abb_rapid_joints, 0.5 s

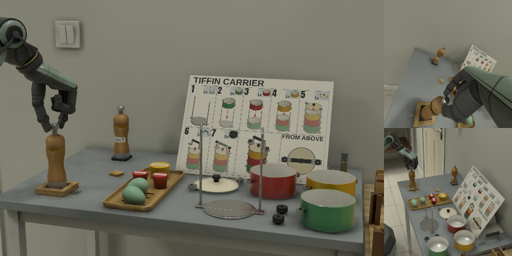R joints 32 -1 133 1 -95 -1, 457 -209 180, 0 0 -100, 86 -51 0, 13, tips 15 33 148, 27 76 150, 8 54 80, -14 51 71. Torso joints 722. Camera -801 -901 489, 94 25 -22, 26 -97 1
MoveAbsJ [32.1,-1.2,133.4,1.1,-95.1,-1.3], vmax, fine, tool0;
g_MoveTo 12.8;
Set_thumb [15.1,33.4,148.4];
Set_index [26.5,76.3,150.0];
Set_middle [8.2,54.3,79.7];
Set_ring [-13.7,50.5,71.1];
Set_torso [721.6];

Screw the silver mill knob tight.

g_MoveTo 0.0;
Set_thumb [11.3,50.2,147.5];
Set_index [31.8,59.1,147.2];
Set_middle [8.2,54.3,81.9];
Set_ring [-13.7,50.5,73.8];
